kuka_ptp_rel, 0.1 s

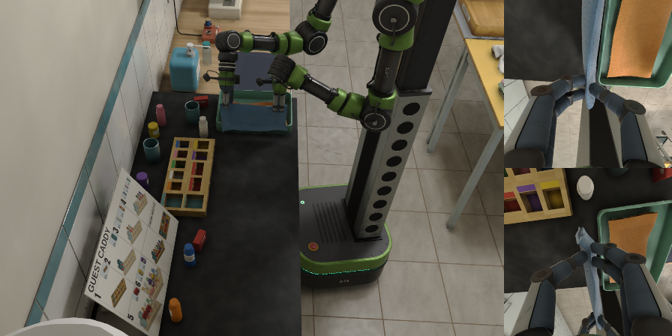R joints -18 14 95 34 -87 125, 535 -6 176, 0 0 -100, -20 -98 0, 2, tips 0 -8 142, 12 11 145, -12 10 144. L joints -24 -9 122 39 -100 114, 349 26 176, 0 0 -100, -20 -98 0, 2, tips 0 9 142, 12 -10 145, -12 -9 144. Torso joints 817. Base. Camera 653 1426 1416, -10 -66 -74, -99 13 2

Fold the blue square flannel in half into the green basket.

R: PTP_REL {A1 0.57, A2 -0.35, A3 0.35, A4 0.21, A5 -0.31, A6 -0.44}
R: GRIP(0.0)
L: PTP_REL {A1 -1.07, A2 0.17, A3 -0.15, A4 -0.30, A5 0.60, A6 0.79}
L: GRIP(0.0)
